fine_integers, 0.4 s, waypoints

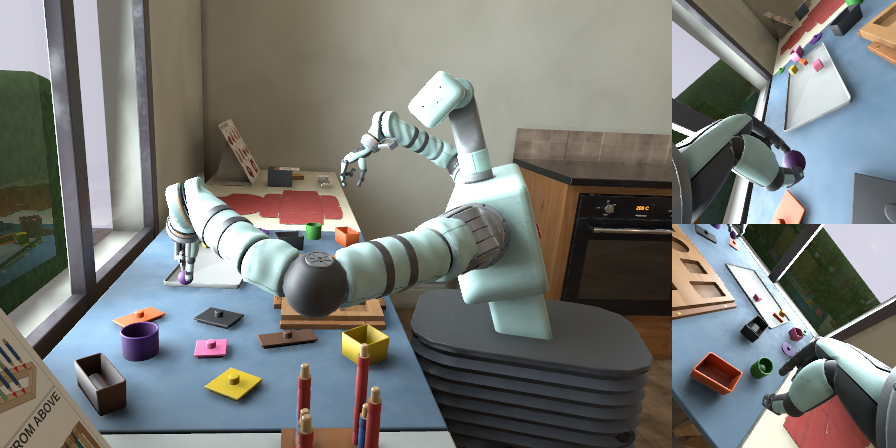R 480 -343 972, 1 1 -100, 86 50 1, 18, tips 13 18 104, 12 61 105, 6 36 62. L 648 284 881, 7 -7 -100, -70 70 -10, 12, tips 13 -22 104, 13 -56 105, 5 -37 58. Base. Camera 114 1103 1247, 26 -93 -26, -96 -28 5
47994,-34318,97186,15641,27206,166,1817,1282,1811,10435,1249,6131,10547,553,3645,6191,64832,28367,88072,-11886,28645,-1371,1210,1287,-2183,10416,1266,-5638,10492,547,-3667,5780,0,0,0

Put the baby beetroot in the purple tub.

47987,-34282,97197,15645,27207,148,1806,1294,1788,10437,1235,6145,10548,551,3658,6159,63341,39986,88110,-11889,28654,-1364,0,1289,-2477,10356,1304,-5369,10428,542,-3667,5770,-2,6,0
